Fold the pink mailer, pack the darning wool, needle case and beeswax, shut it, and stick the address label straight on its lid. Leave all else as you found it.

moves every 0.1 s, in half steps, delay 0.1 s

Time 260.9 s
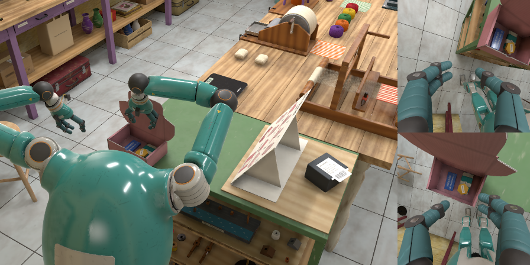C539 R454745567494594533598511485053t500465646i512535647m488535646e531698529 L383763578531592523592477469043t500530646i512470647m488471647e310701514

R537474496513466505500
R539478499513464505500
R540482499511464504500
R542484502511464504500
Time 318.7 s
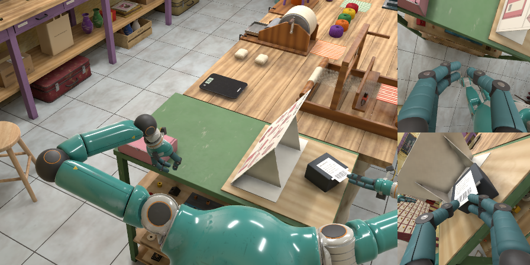C539 R652777522427525564559570540009t500487644i512513645m488514645e669718430 L481753513531593519593475472011t500514645i512487647m488487647e404698456

R476500521t500510496i500492497m500492497e498506506
R476502521t500509497i500494499
R478502516t500505499i500499501m500494499
Rt500490504i500511505m500505503
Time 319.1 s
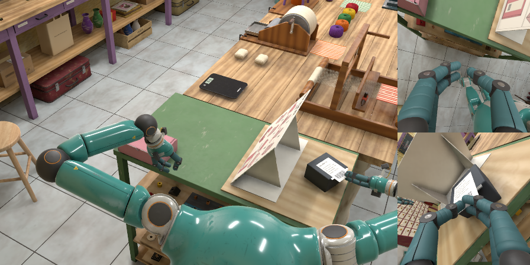C539 R650778525428526565561569539000t500495641i512505642m488510644e669719431 L481753513531593519593475472011t500514645i512487647m488487647e404698456

Ri500513505m500506503
R482498511i500515506m500506503
R484500509i500515505
R489502507t500499501i500515505m500503502
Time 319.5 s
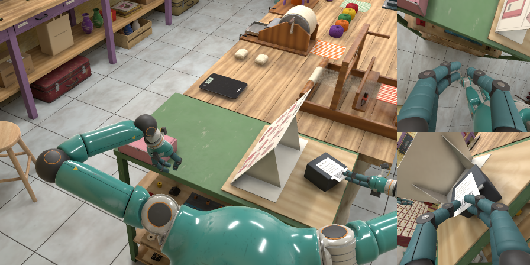C539 R650777524428526565561569539010t500485645i512509645m488515647e669718430 L481753513531593519593475472011t500514645i512487647m488487647e404698456

R497504503i500515505
R503504499i500515505
R506506494i500515504
R508506496i500515504
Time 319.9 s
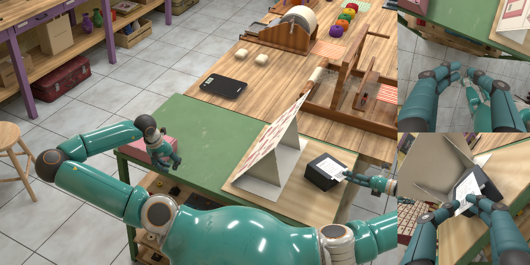C539 R650777524427525564560569541014t500484646i512513647m488518648e669719430 L480753513531593519593475472011t500514645i512487647m488487647e404698456

Ri500514503m500498499
Ri500514503
Rm500497498
Rt500492500i500495499m500505500
Ri500491498m500508500
Rm500511501
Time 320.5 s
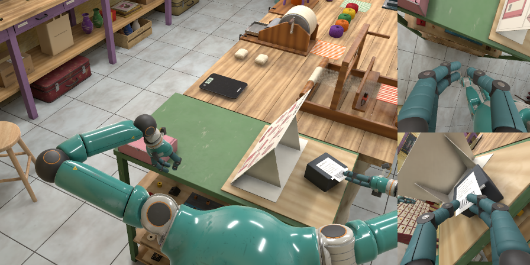C539 R650777524427525564559569541016t500481646i512512647m488518648e669719430 L481753513531593519593475472011t500514645i512487647m488487647e404698456

Ri500493499
Ri500500501m500515503
Rt500499500i500503501m500502500
R501500498i500504501m500496499
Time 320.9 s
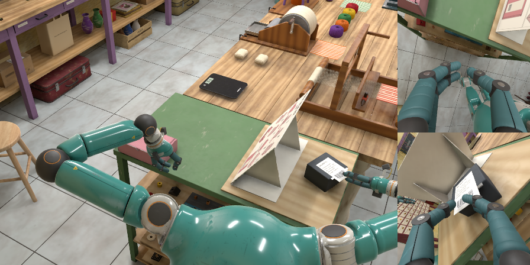C539 R651777523427525564559570540024t500477646i512505646m488529649e669719430 L481753513531593519593475472011t500514645i512487647m488487647e404699456

Rm500494498
Ri500502500m500495498
hold
Rm500499499
hold
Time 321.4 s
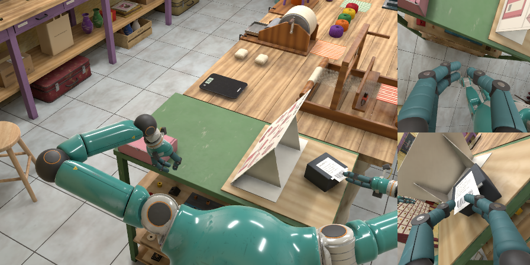C539 R651777523427525564559570540023t500476646i512509647m488523647e669719430 L481753513531593519593475472011t500514645i512487647m488487647e404698456

hold
R494502506
R487504513
R482506515i500502501
R481508517i500505502
R480506514i500510504
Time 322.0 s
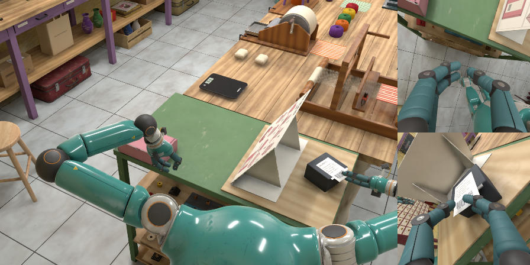C539 R650778524428526565560569540021t500476646i512505645m488523647e669719431 L481753513531593519593475472011t500514645i512487647m488487647e404698456

Ri500514505
Ri500515505
Ri500515505
R483506511i500515505
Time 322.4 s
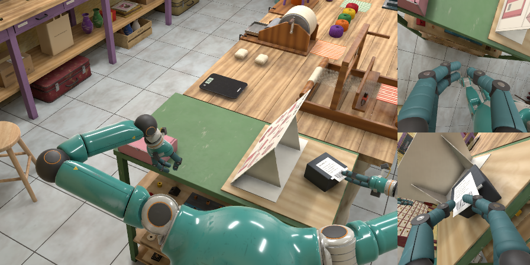C539 R650778525429526565561569539021t500476646i512506645m488523647e669719430 L481753513531593519593475472011t500514645i512487647m488487647e404698456

R492506504i500515505
R505506493
R515506486i500515504
R524506481
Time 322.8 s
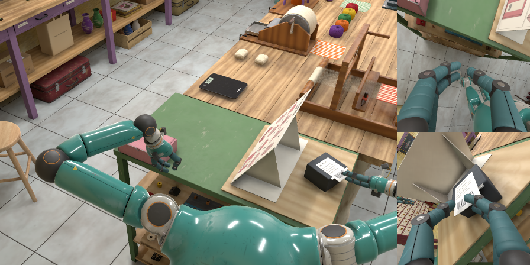C539 R651777523427525564560569540023t500476646i512510647m488523647e669719430 L480753513531593519593475472011t500514645i512487647m488487647e404698456

R519506488i500512502
R508506494i500508501
R500502500i500500499
Ri500495498
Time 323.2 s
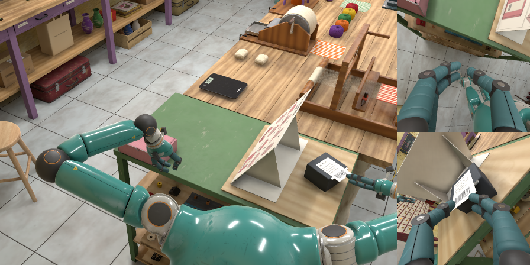C539 R654778521427525564559570540027t500476646i512517648m488523647e670720429 L481753513531593519593475472011t500514645i512487647m488487647e404699456

Ri500509500
hold
Ri500510501
Ri500510500
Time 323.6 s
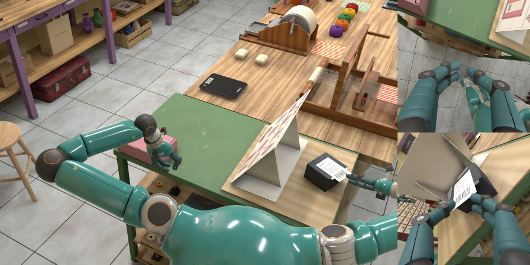C539 R654778521427525564559570540030t500476646i512523648m488523647e670720429 L481753513531593519593475472011t500514645i512487647m488487647e404698456

Ri500509500
Ri500509499
Ri500510499
Ri500510499
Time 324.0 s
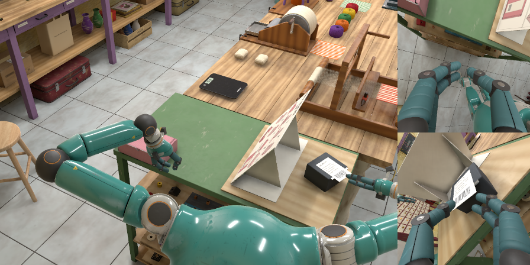C539 R654778521427525564559570540035t500476646i512533647m488523647e670720429 L481753513531593519593475472011t500514645i512487647m488487647e404698456

Ri500508499
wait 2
Ri500501500
hold
R497500501
R488502511
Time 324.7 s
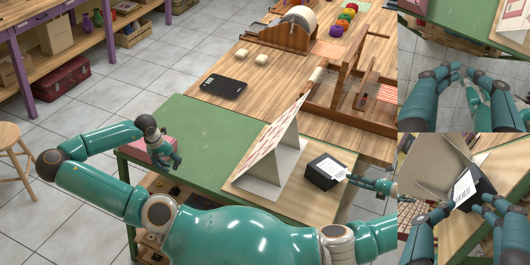C539 R654778521427525564559570540039t500476646i512541646m488523647e670720429 L481753513531593519593475472011t500514645i512487647m488487647e404698456

R478502520
R472504526
R473504524e493498519
R482502515
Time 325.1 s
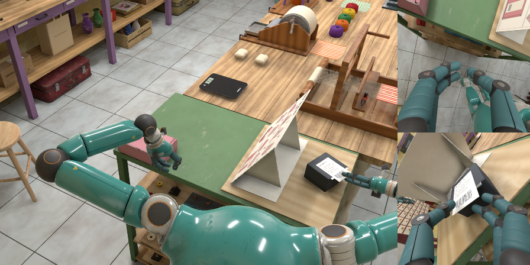C539 R649779526427525564559570540039t500476646i512541646m488523647e668720432 L481753513531593519593475472011t500514645i512487647m488487647e404699456

R494500504
hold
hold
Rt500507500m500495500
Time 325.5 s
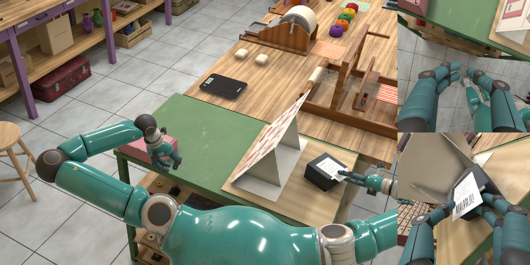C539 R647779527427525564559570540039t500476646i512541646m488523647e668720433 L481753513531593519593475472011t500514645i512487647m488487647e404699456

Rt500511497m500491497
Rt500511497m500491497
Rt500511497m500491497
Rt500509497m500491496
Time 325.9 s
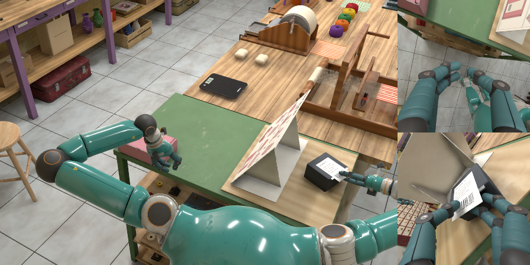C539 R647779527427525564559570540023t500487643i512541646m488514644e668720433 L481753513531593519593475472011t500514645i512487647m488487647e404699456

Rt500509497m500491496
Rt500509497m500491496
Rt500508498m500492497
Rt500507499m500493497
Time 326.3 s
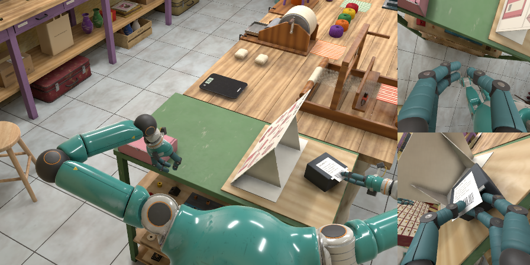C539 R647779527427525564559570540009t500497641i512541646m488506641e668720433 L481753513531593519593475472011t500514645i512487647m488487647e404699456

Rt500506499m500492495
Rt500506499
Rt500507498
R500500500t500507498m500492496
R499492502
R499482504
R498474506
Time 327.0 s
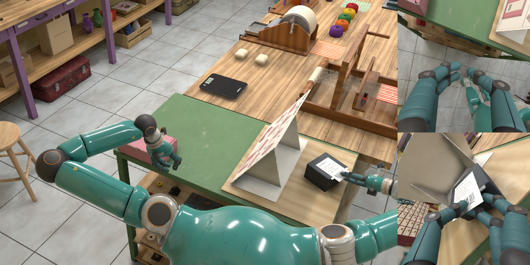C539 R647778527427525564559570540007t500499642i512541646m488506641e669719432 L481753513531593519593475472011t500514645i512487647m488487647e404699456

R496474505
R495466509i500497500
R492458510
R490456511i498491500m500492496
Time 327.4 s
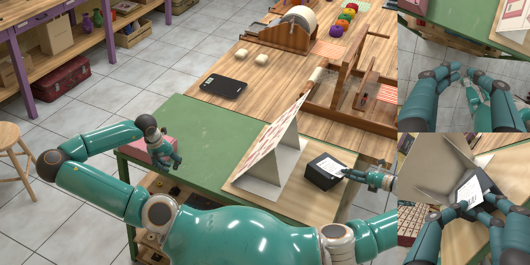C539 R647773528427526564559570539012t500500642i512552647m488506641e669716431 L481753513531593519593475472011t500514645i512487647m488487647e404699456

R492452512i497483500m499493497
R495448509i496482500m499494497
R497448503i500494500m501493497
R496452505e499474491
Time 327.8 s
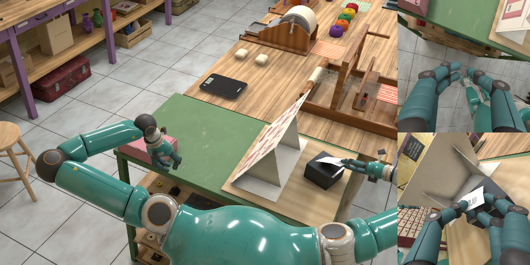C539 R645762530427525564559570540005t500500642i512538647m488506641e669712429 L481753513531593519593475472011t500514645i512487647m488487647e404699456

R494448506e498472495
R495442507
R497446503
R497466501
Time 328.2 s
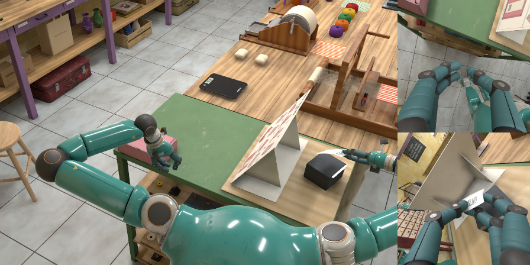C539 R644750531427525564560570540007t500500642i512541647m488506641e668706427 L481753513531593519593475472011t500514645i512487647m488487647e404698456

hold
hold
hold
R505474466505510498500
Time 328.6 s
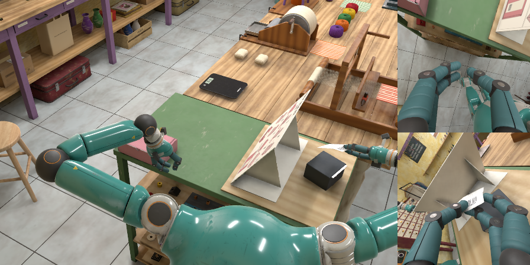C539 R644748532427525564559570540007t500500642i512542647m488506641e668706427 L481753513531593519593475472011t500514645i512487647m488487647e404698456

R512448434508520494500
R516436417511524493500
R515438419511524493500
R514440422511524493500
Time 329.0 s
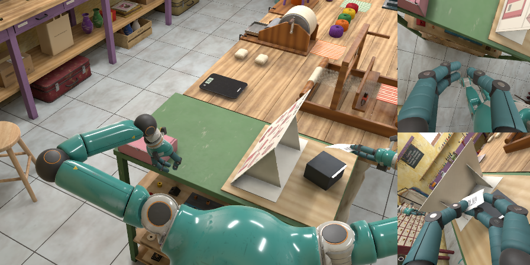C539 R647735516440523577569564534007t500500642i512542647m488506641e670701401 L481753513531593519593475472011t500514645i512487647m488487647e404698456

R514440422509524493500
R514440422508524494500e473510381
R514438422510524495500
R514440422511524493500
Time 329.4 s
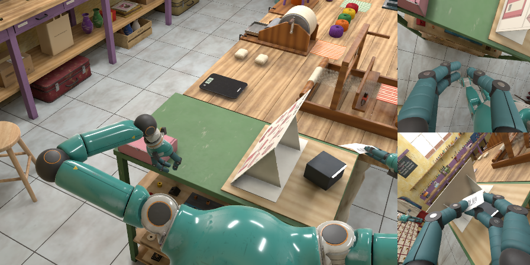C539 R650724502455521587577559526007t500500642i512542647m488506641e664702375 L481753513531593519593475472011t500514645i512487647m488487647e404699456

R514444429509522493500
R509464456506514496500
R503488486
hold
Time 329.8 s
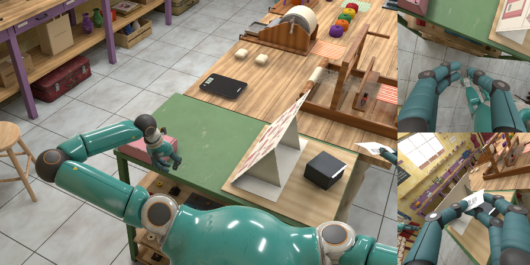C539 R652714490468517593582554518007t500500642i512542647m488506641e657702362 L481753513531593519593475472011t500514645i512487647m488487647e404699456

hold
hold
hold
R501498498
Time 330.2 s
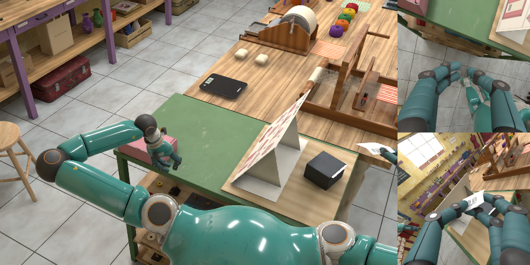C539 R652714490468517593582554518007t500500642i512542647m488506641e657702362 L481753513531593519593475472011t500514645i512487647m488487647e404699456

hold
hold
hold
hold
B500502500
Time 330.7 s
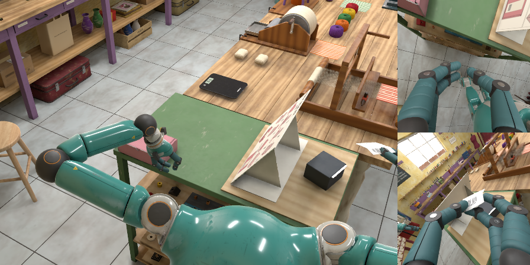C539 R653714490468517593582554518007t500500642i512542647m488506641e657702362 L481753513531593519593475472011t500514645i512487647m488487647e404699456

B500504499
B500506498
B500509498
B500511497
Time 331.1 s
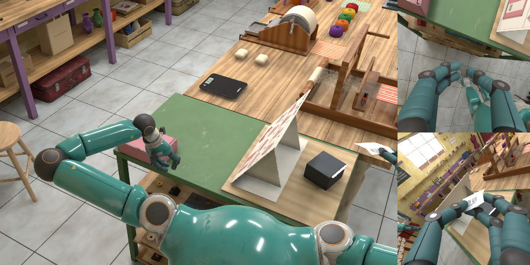C539 R651714490468517593582554518007t500500642i512542647m488506641e654702362 L479753514531593519593475472011t500514645i512487647m488487647e401699457

B500513497
B499515496
B499517496
B500519495
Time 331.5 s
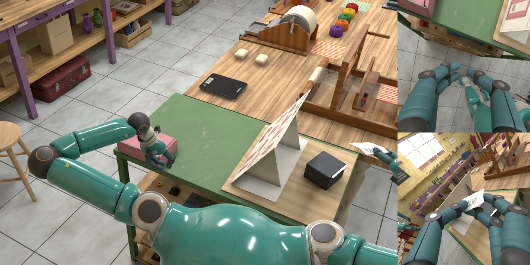C539 R645714490469517593582554517007t500500642i512542647m488506641e647702362 L474753516531593518592475471011t500514645i512487647m488487647e396699460

B500521494
B500523494
B500525494
B499526493
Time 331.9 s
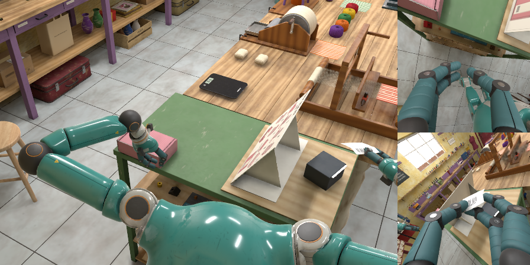C539 R637714490471517594582554516007t500500642i512542647m488506641e637702362 L466753519531593518592475469011t500514645i512487647m488487647e387699465

B499528492
B500529492
B500531492
B499532492
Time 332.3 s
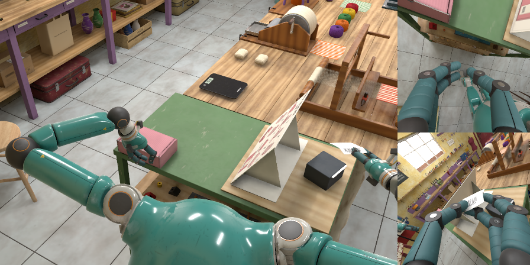C539 R626714490473517595583555514007t500500642i512542647m488506641e624702362 L456753524532593517591475467011t500514645i512487647m488487647e376699471

B499534491
B500535491
B500536491
B499538491
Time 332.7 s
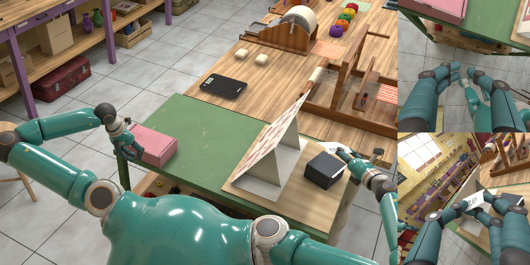C539 R614714490475517595583554512007t500500642i512542647m488506641e608702363 L445753528532593516590475464011t500514645i512487647m488487647e364699478

B499538490
B500539490
B500539490
B499540490
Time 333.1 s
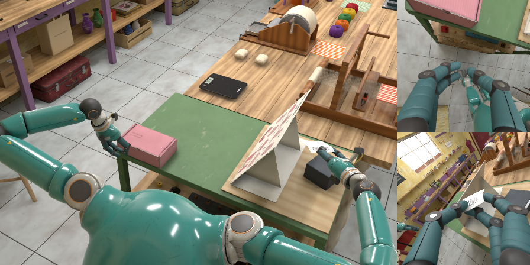C539 R601714492478517596583554509007t500500642i512542647m488506641e590702364 L433753534533593515589475462011t500514645i512487647m488487647e349699487

B499541489
B500541489
B500541489
B500540490
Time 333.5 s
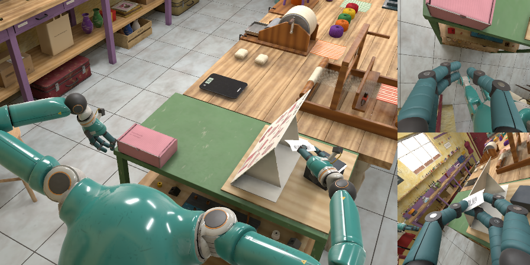C539 R584714493482517597584554506007t500500642i512542647m488506641e572702366 L418753542533593514588475459011t500514645i512487647m488487647e335699496

B499541489
B499540489
B499540490
B500540490
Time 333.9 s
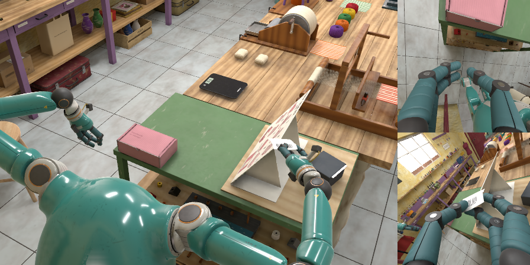C539 R571714495484517597584554504007t500500642i512542647m488506641e553702369 L407753548534593513586475456011t500514645i512487647m488487647e321699506

B500540490
B500539490
B499538490
B499537490
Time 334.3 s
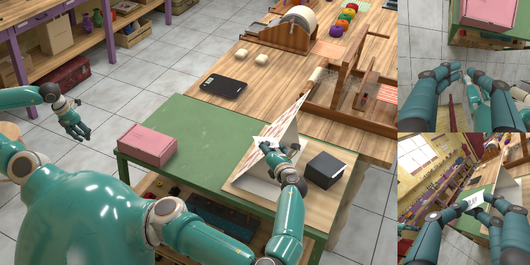C539 R558714498487517598584554501007t500500642i512542647m488506641e536702372 L395753556534593512585475454011t500514645i512487647m488487647e307699516

B499536490
B500535491
B500534491
B500532492
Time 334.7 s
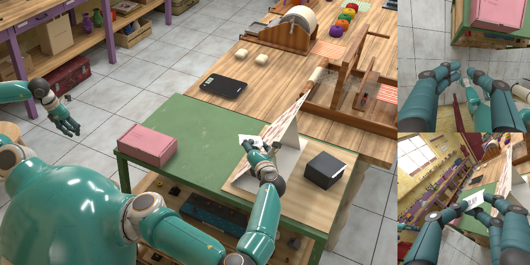C539 R545714500490517598584554499007t500500642i512542647m488506641e520702375 L384753563534593511584475451011t500514645i512487647m488487647e296699526

B499531492
B499530493
B500528493
B500526493
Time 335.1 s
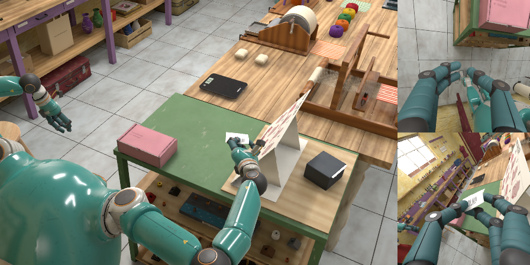C539 R535714502492517598584554497007t500500642i512542647m488506641e506702378 L375753569535593510582475449011t500514645i512487647m488487647e286699534

B500524493
B499523494
B499521495
B500519495
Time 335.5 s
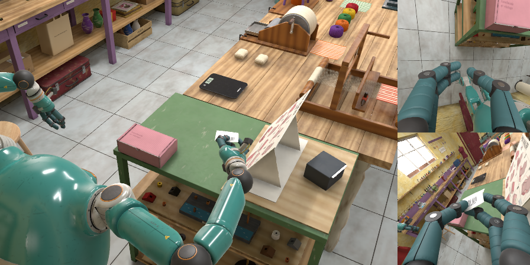C539 R526714504494517598584554495007t500500642i512542647m488506641e496702380 L367753574535593510581475448011t500514645i512487647m488487647e278699540

B500517495
B500515496
B500513497
B500511497
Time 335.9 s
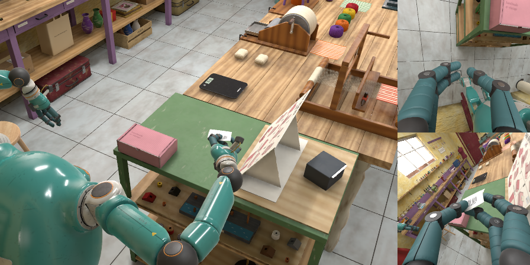C539 R522714506495517598584554494007t500500642i512542647m488506641e489702382 L364753577535593509581475447011t500514645i512487647m488487647e274699545

B499509498
B499507498
B500504499
hold
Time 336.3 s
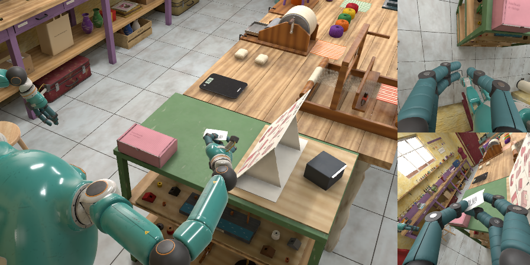C539 R519714506496517598584554494007t500500642i512542647m488506641e486702383 L362753579535593509581475446011t500514645i512487647m488487647e271699547

hold
hold
hold
hold
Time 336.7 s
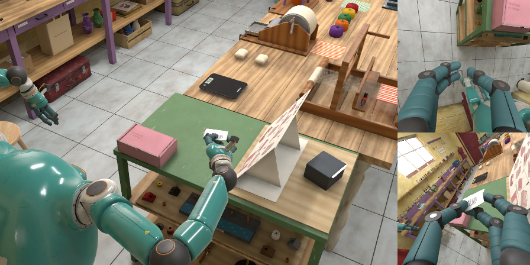C539 R519714506496517598584554494007t500500642i512542647m488506641e486702383 L362753579535593509581475446011t500514645i512487647m488487647e271699547

hold
hold
R485516525500508500500 L521498507505514498500
R470530549500516500500 L542496512508530496500
R462538561500518500500 L549496517510536495500
